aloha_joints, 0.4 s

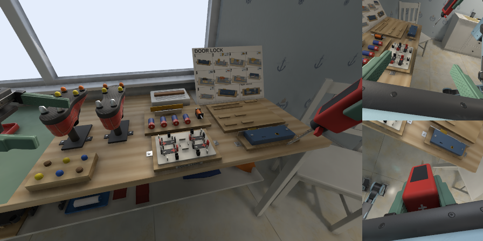R joints 42 121 39 126 -57 90 14, 366 -319 298, 37 -7 -93, 53 -80 27, 42. L joints 86 39 -12 107 -63 83 -31, 495 168 250, 1 -96 -26, -100 -1 1, 110. Torso joints 261. Base. Camera 243 -19 396, 79 -18 -59, -22 -98 0
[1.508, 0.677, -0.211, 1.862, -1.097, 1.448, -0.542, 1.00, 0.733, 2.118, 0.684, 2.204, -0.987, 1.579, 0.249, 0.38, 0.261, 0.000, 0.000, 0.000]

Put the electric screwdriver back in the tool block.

[1.508, 0.678, -0.210, 1.863, -1.097, 1.448, -0.541, 1.00, 0.754, 2.139, 0.708, 2.240, -0.945, 1.568, 0.295, 0.29, 0.261, 0.000, 0.000, 0.000]
